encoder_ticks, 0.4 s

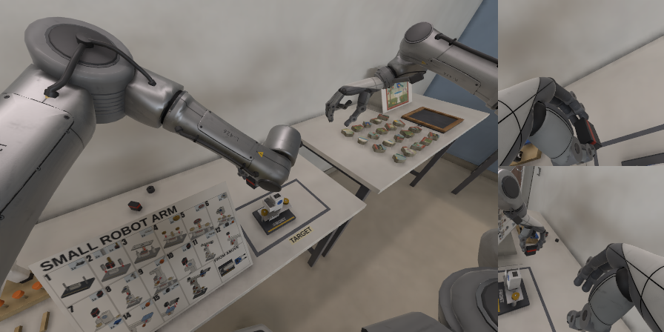R joints 68 84 -49 80 136 -79 -43, 621 -433 351, -10 26 -96, 50 85 18, 38, tips 14 23 134, 25 78 135, 7 77 136, -11 43 72. L joints 112 15 -102 108 78 -86 150, 555 -116 199, 3 -1 -100, -84 -55 -3, 35, tips 14 -24 134, 25 -75 135, 7 -76 135, -11 -47 60. Torso joints 666. Base. Camera 138 -21 633, 74 -15 -66, -20 -98 0
2816,3006,1489,2959,3599,1155,1564,38,14,23,134,25,78,135,7,77,136,-11,43,72,3326,2221,887,3281,2939,1065,3750,35,14,-24,134,25,-75,135,7,-76,135,-11,-47,60,666,0,0,2048

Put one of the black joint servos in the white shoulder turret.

2817,3005,1488,2959,3598,1155,1565,38,14,23,134,25,78,135,7,78,136,-11,43,71,3330,2169,906,3309,2876,1094,3712,20,13,-41,130,25,-66,133,7,-68,132,-11,-47,60,666,0,0,2048
